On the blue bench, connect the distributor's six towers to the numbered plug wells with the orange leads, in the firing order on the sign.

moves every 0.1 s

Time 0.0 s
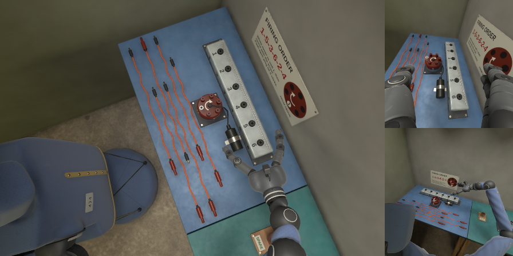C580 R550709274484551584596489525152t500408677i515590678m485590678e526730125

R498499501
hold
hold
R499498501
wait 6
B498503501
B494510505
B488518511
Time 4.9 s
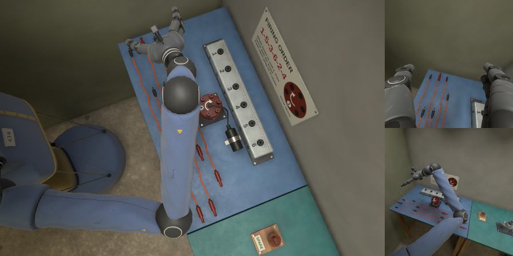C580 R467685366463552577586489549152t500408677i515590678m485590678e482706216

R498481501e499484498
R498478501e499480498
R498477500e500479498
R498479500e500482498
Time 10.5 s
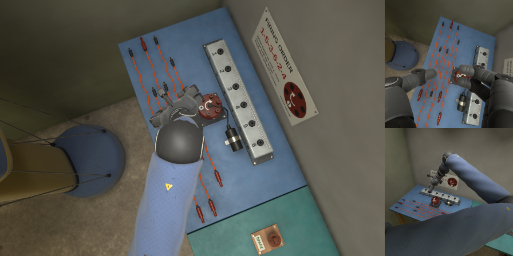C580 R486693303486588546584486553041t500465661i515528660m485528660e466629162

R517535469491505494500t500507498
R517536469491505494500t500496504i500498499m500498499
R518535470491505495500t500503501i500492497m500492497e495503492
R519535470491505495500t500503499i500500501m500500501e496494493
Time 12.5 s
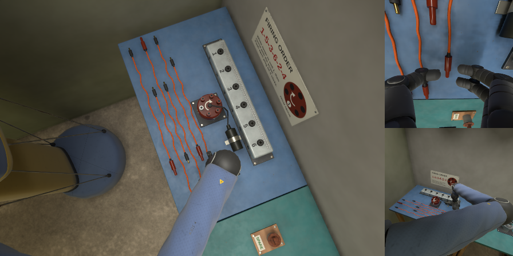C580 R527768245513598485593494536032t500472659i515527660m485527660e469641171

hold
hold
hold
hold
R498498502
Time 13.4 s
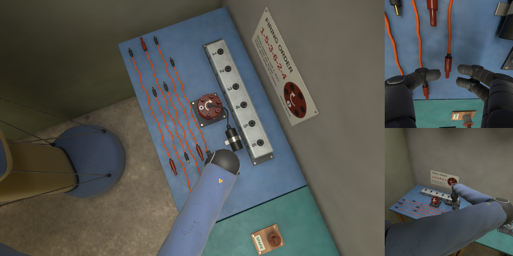C580 R527767246513598485593493536032t500472659i515527660m485527660e469641172

R497506506501500500500
R495514510
R496516507501500500500
R499513501
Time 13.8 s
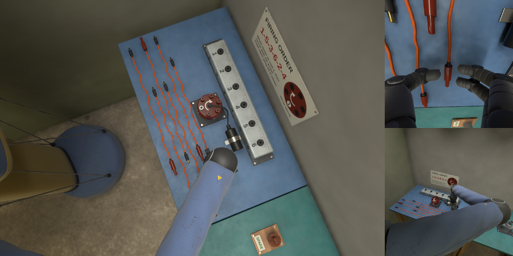C580 R526774249513598486593493536032t500472659i515527660m485527660e470644174

R499510498
R499507499
R499504500
R499503501
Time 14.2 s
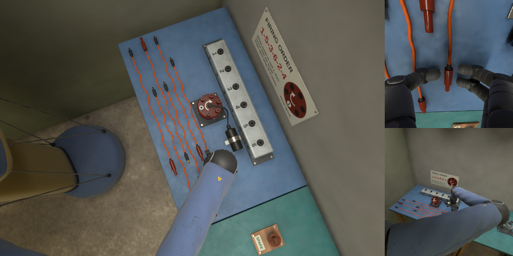C580 R526777248513598486593493536032t500472659i515527660m485527660e470646174

hold
hold
R498498500
hold
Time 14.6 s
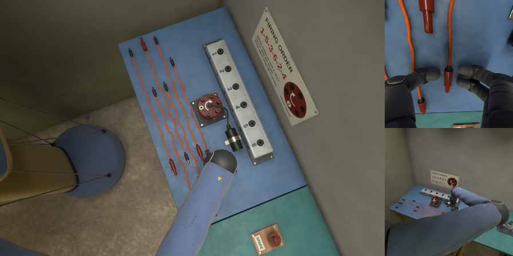C580 R526778248513598486593493536032t500472659i515527660m485527660e470646174

hold
hold
R499500500t500505500i500495500m500495500
R499502500
Ri500495500m500495500e502499504
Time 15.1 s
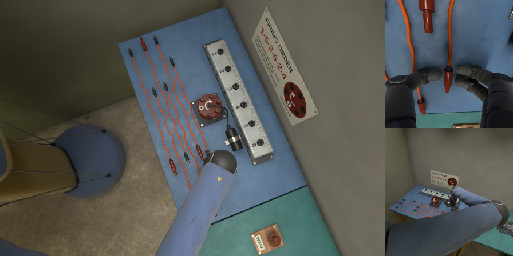C580 R526778248513598486593493536024t500476658i515523660m485523660e470646174

Rt500503500i500495500m500495500
Rm500495500
Rt500502500i500496501m500495500
Rt500503501i500496501m500495500
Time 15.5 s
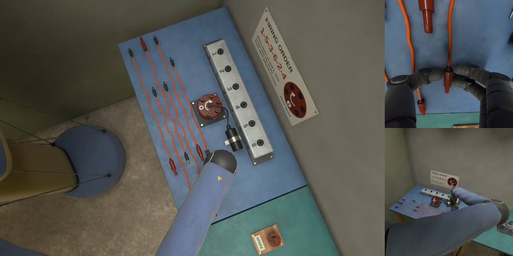C580 R526778248513598487593493536017t500478658i515518659m485517660e470645175

Rt500503501i500496501m500495500
Rt500499500i500496501m500501500
Rt500503498i500498499m500497498
Rt500511494i500492496m500490495
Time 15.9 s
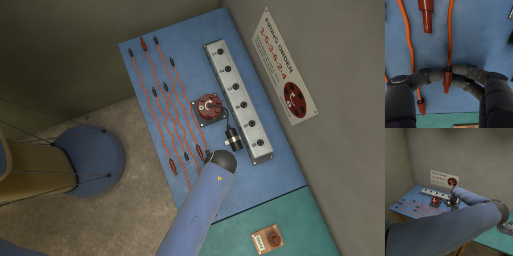C580 R526778248513598487593493536014t500479658i515516659m485516660e470645175

Rt500519489i500487493m500484491
Rt500520488i500485492m500483490
Rt500519489i500484493m500483491
Rm500482491
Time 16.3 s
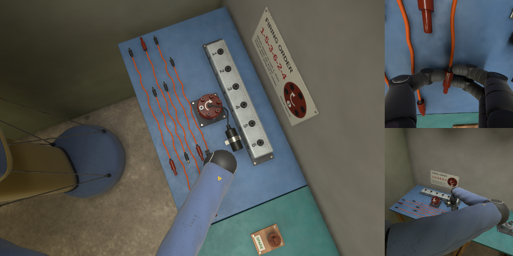C580 R526778248513598487593493536010t500482657i515515658m485515659e470645175

hold
Ri500484492
R499498500
R499493500
R499485501t500517490i500485493m500484491
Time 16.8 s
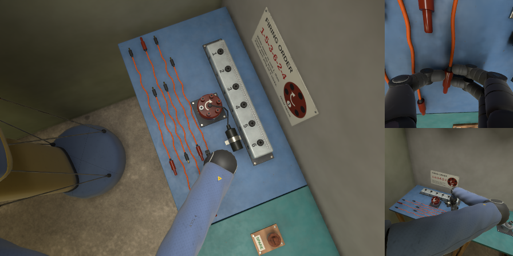C580 R526778248513598486593493536010t500482657i515515659m485514660e470645174

R500476502501500501500t500514492i500488494m500486492
R500469504504500502500t500513493i500489495m500488493
R502463505508500503500
R504458508512500504500t500514492i500488494m500487493
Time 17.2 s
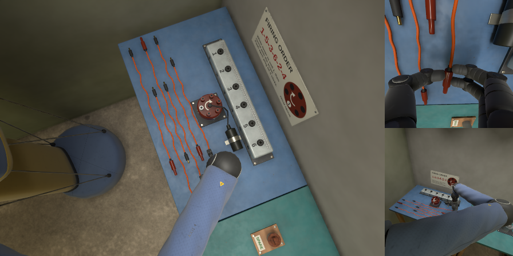C580 R527765250510599493593493536010t500482658i515515659m485514660e468640169

R506454513516500506500t500516491i500486493m500485492e491484479
R508453517517500507500t500518489i500485491m500483490
R511454521517500507500t500519489i500484491
R513457526518500507500
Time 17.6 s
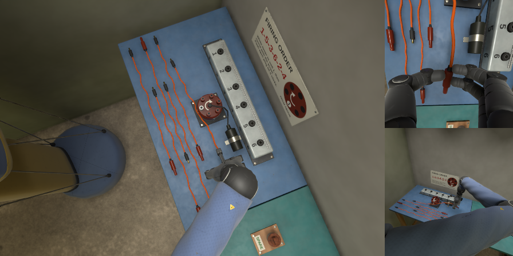C580 R531746257501599517594493534010t500482657i515515659m485514660e465634161

R516463532518501507500
R517471537518500506500
R519480541518500506500
R520487543518500507500e510511523
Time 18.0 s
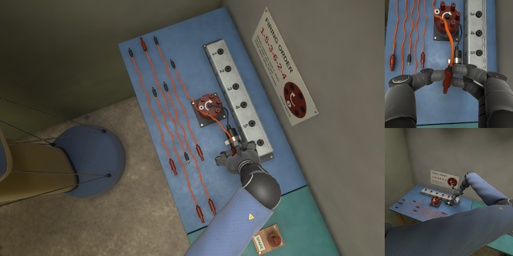C580 R538733273492590542594494532010t500482657i515515659m485514660e466635165

R521492545518500506500e513513528
R521493546518501506500e512517530
R518493546518501506500
R516494546518501506500
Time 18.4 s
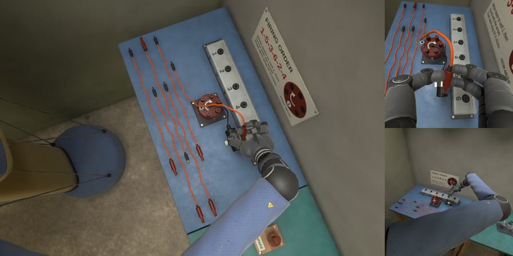C580 R548730294483575564595496531010t500482657i515515659m485514660e472641177

R512497547518501506500
R508501549518501505500
R502506550518501505500
R497512549518501506500
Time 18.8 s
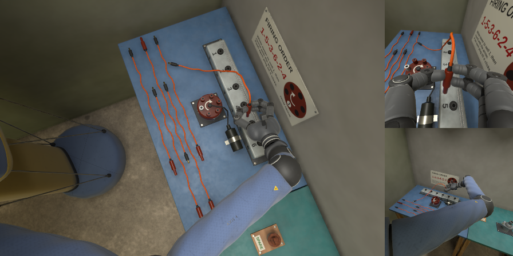C580 R552730316477554581596497529010t500482657i515515659m485514660e475654191

R493517548518501506500
R491519546518501506500
R489521542516501506500
R489521537514501505500e494535537
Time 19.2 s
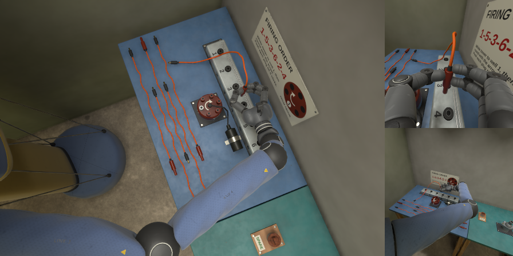C580 R550737336473530592596499529010t500482657i515515659m485514660e473671207

R490519531511501503500
R492515523506501502500
R493512516503501501500t500517490i500485491
R495509510t500515491i500486492m500485491
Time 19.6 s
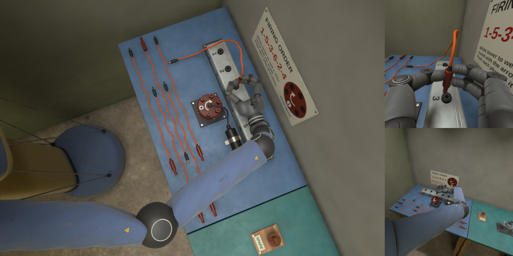C580 R547745347473519594596499528010t500482657i515515659m485514660e471680217

R496504505t500512494i500489494m500487493
R497500502
hold
hold
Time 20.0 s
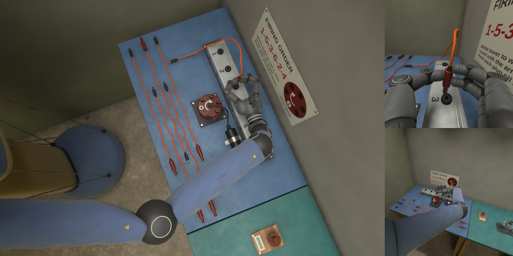C580 R547746348473519594596499528010t500482658i515515659m485514660e471681218

hold
hold
hold
R497498500
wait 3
R499501499502500497500
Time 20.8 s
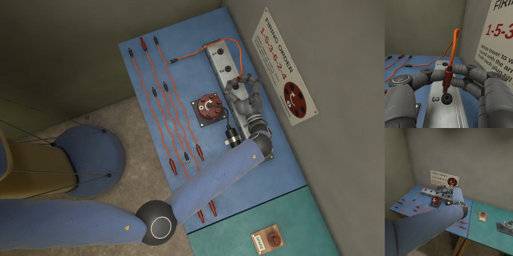C580 R546746348473519594596499528010t500482658i515515659m485514660e471681217

R500503497504500495500
R500503495504500495500
R500502496504500495500
R499502498
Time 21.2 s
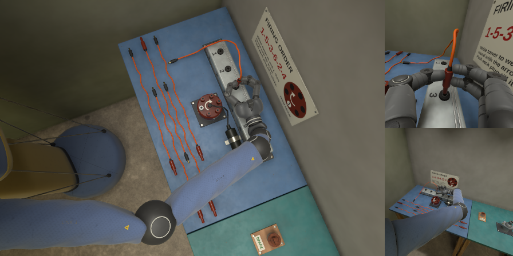C580 R547748346474515595596490528010t500482658i515515659m485514660e470683217

R498503501
R497503503
R496504505
R497505503
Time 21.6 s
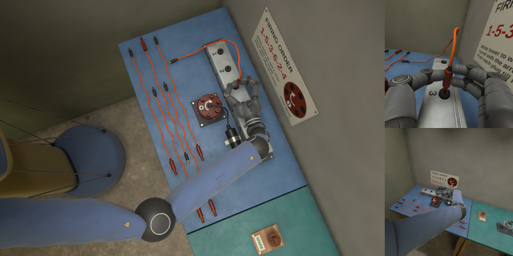C580 R547750347474515595596489527010t500482658i515515659m485514660e470684219

R498504500
R498502500t500513493i500488493m500488493
hold
Rt500514493m500487493
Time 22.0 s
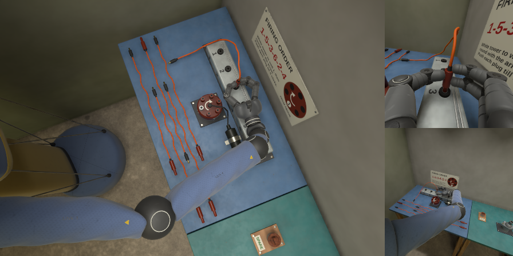C580 R547752347474515595596489527010t500482658i515515659m485514660e469684220

Rt500516491i500486492m500485492
Rt500513493i500488493m500488493
R498503501t500515492i500487492m500486492
R498506500t500517490i500485491m500485491
R497509500t500519489i500483490m500483490
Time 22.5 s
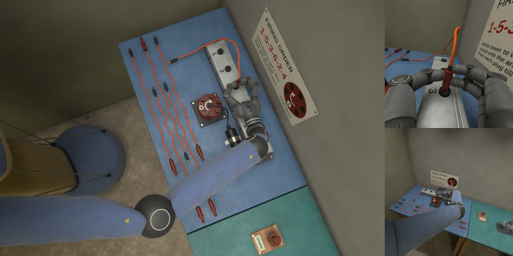C580 R547753347474515595596489528010t500482658i515515659m485514660e469684222

R498510500
R498510500
R497513500
R497516500t500519488i500484492
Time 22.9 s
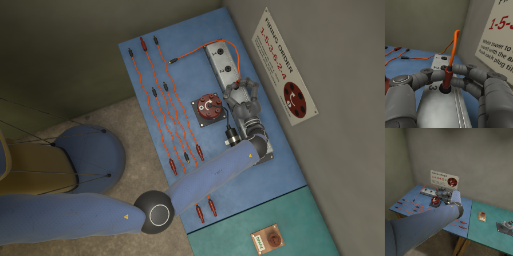C580 R547756347474515595596489527010t500482658i515515659m485514659e469685225

R498513500
R497512500
R497511500
R498506500
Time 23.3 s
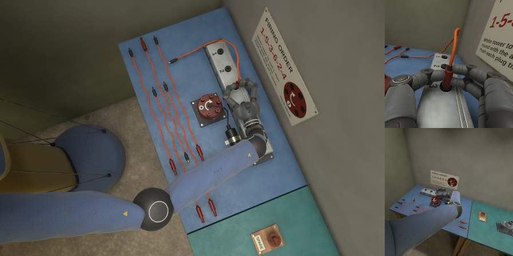C580 R547757347474515596595489527010t500482657i515515659m485514659e469685226

R498502500
R498501500500500500500
hold
R497501500
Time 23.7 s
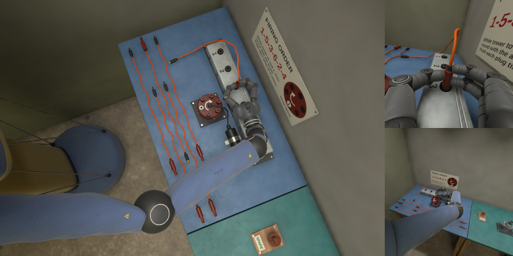C580 R547756347474515595596489527010t500482658i515515659m485514659e469685224

hold
Rt500515491i500488494m500487493
Rt500505497i500496498m500495498
Rt500499500i500501500m500501500
Rt500498500i500502500m500502500
Rt500497500i500503500m500503500
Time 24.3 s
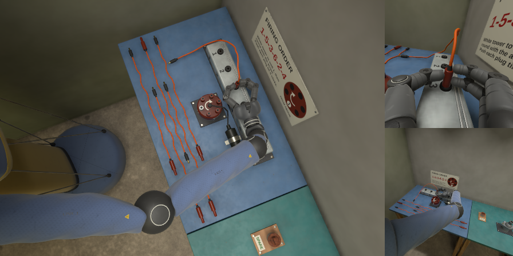C580 R547757347474515595596489527015t500479658i515517659m485516660e469686224

Rt500496500i500503500m500504500
Rt500491501i500509500m500511500
Rt500493500i500510500m500509500
Rt500497500i500507500
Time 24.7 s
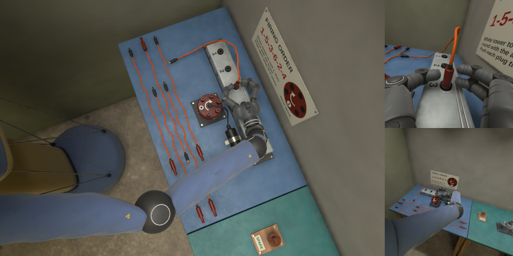C580 R547757347474515595596489528032t500472658i515526659m485525660e469686224

Ri500502500
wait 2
R498498500
R499497495i500499501
R501494489
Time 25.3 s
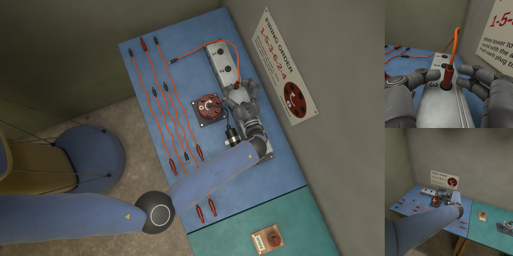C580 R547757346474515595596489528032t500472658i515527660m485526660e469686223

R503490482
R504486477
R505482472
R506478468498500500500
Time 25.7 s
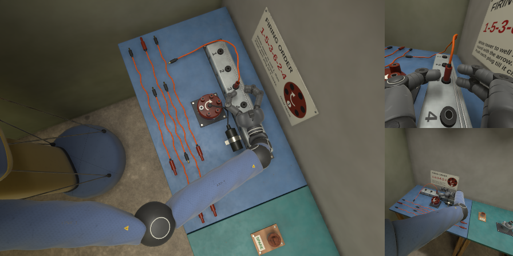C580 R550752336475515596596489527032t500472658i515526660m485526660e470683215

R508474462492500498500
R509473458487500496500
R506475454485500496500e509457465
R503478453484499496500
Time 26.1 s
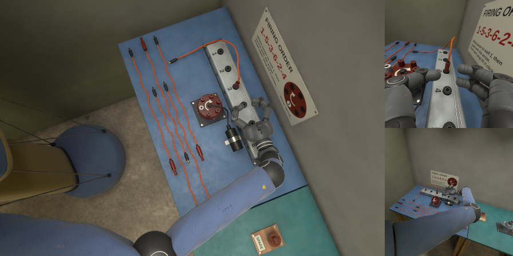C580 R554742317476532592595489528032t500472658i515526660m485526660e472669196

R499482451483499496500
R495486451483499496500
R491488450484499495500
R488490451484499495500
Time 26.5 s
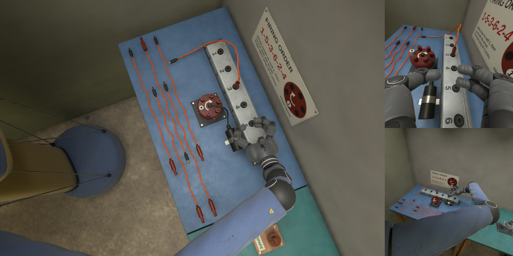C580 R553736295479554581595490531032t500472658i515526660m485526660e470652178

R486493451483499496500
R484494452483499496500e495471477
R482495453484499496500e491474476
R481496452483499496500e490478478
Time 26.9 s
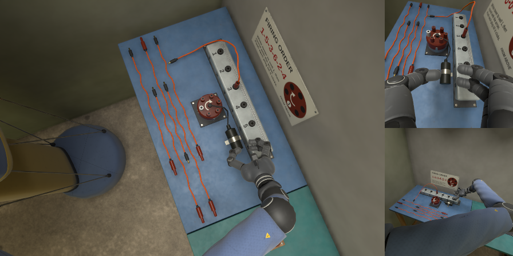C580 R547735272484574566594491533032t500472658i515526660m485526660e465640163

R480499453483499496500e492482481
R480501454483499496500e489484482
R480503455483500496500
R479505455483500496500
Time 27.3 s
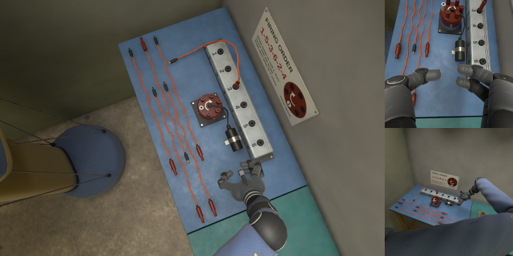C580 R539736251490588546594493534032t500472658i515526660m485526660e459632151

R479509455483499496500
R479512456483499496500
R480517458483500497500
R480521460483500497500
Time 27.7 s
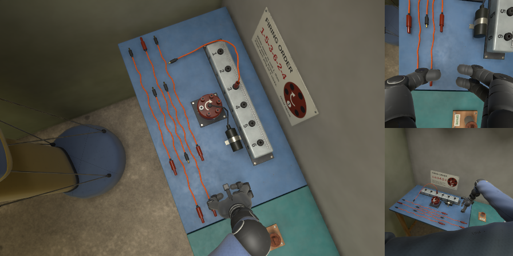C580 R530742230495597523593496535032t500472658i515526660m485526660e453630144

R481526464484500496500e498501497
R483529469485500496500
R486529477486499496500
R489528483488500497500
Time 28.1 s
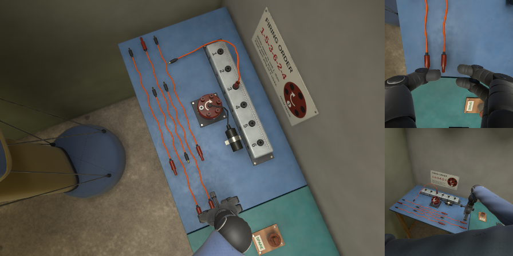C580 R523755215501600501593499536032t500472658i515526660m485526660e452631142

R493524489492500498500
R495519493495500499500
R496510497497500499500
hold
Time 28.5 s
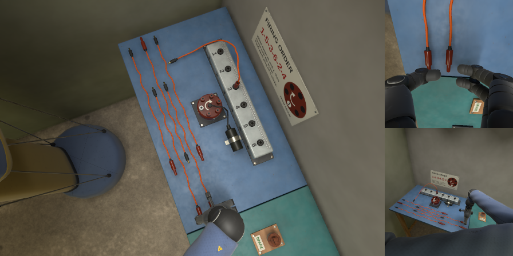C580 R522764211503600492593500536032t500472658i515526660m485526660e453634144

hold
hold
hold
hold
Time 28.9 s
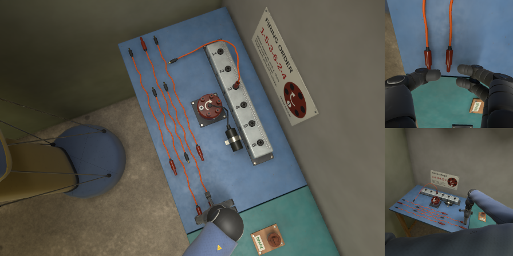C580 R522764211503600492593500536032t500472658i515526660m485526660e453634144

R500498501
hold
hold
hold
R496505507499500504500
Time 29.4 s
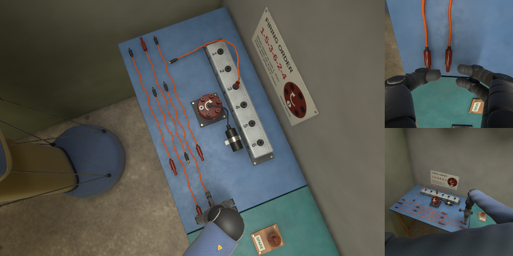C580 R522764211503600492593500536032t500472658i515526660m485526660e453634144

R493513513498500508500
R493516516497499509500e521509531
R493516514498499508500e519508529
R495514508499500505500
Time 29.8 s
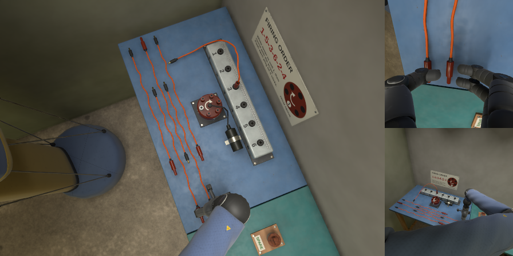C580 R519771217491599489592513537032t500472658i515526660m485526660e461638156

R497511501
R497509499
R497507499
R499505500
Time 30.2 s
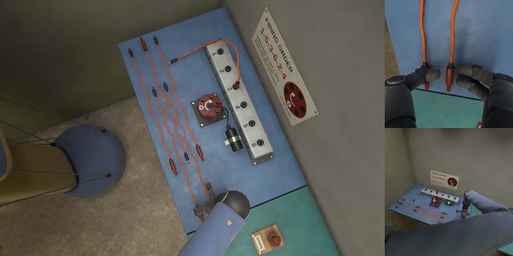C580 R518776217489599489592514537032t500472658i515526660m485526660e462640158

R499503501
R499501501
hold
hold
Ri500501500
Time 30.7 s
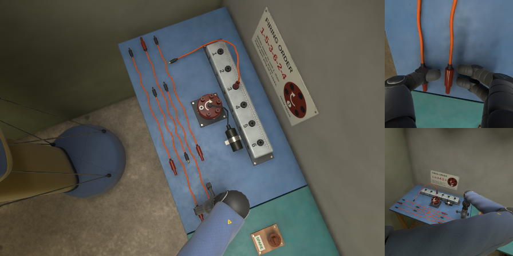C580 R519777217489599489592514537031t500472658i515526660m485526660e462641158

hold
hold
R498499500
R498499499
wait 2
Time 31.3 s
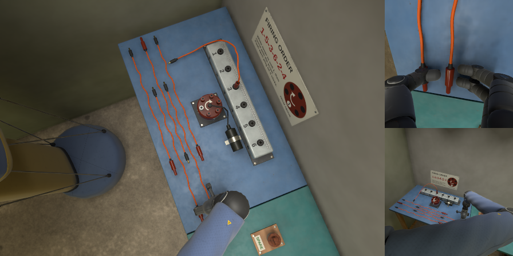C580 R519777217489599489592514537032t500472658i515527660m485526660e462641158

hold
R498500500t500505500i500495500m500495500
R498502500
Ri500495500m500495500
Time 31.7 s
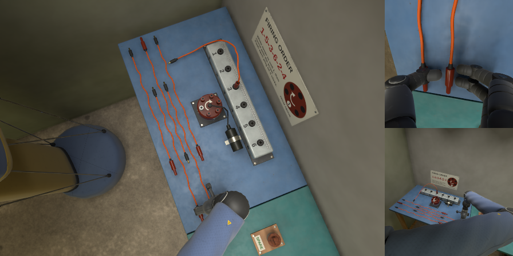C580 R519778217489599489592514537025t500476658i515523660m485523660e462641158

Rt500503501i500495500m500495500
Ri500495500m500495500
Rt500503500m500495500
Rt500503500i500496501m500495500
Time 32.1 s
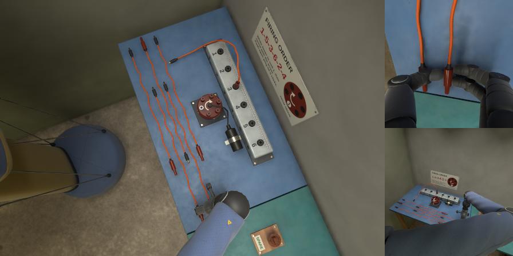C580 R519778217489599489592514536016t500479659i515518659m485517660e462641158

R498500500t500499500i500500501m500499500
Rt500506496i500496498m500495497
Rt500515491i500490495m500489494
Rt500520487i500485492m500484491
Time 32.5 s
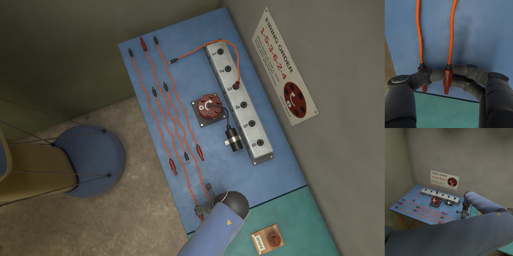C580 R519778217489599489592514536013t500481657i515516658m485515659e462641158

Rt500518489
Rt500519489i500484492m500483491
hold
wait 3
R498498501
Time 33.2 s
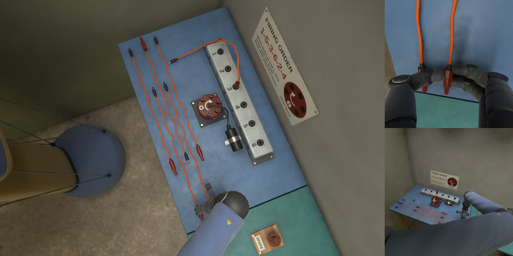C580 R519778217489599489592514537011t500482657i515516658m485515659e462641158

R498492501
R499485501
R500477501502501499500
R501471503504503498500
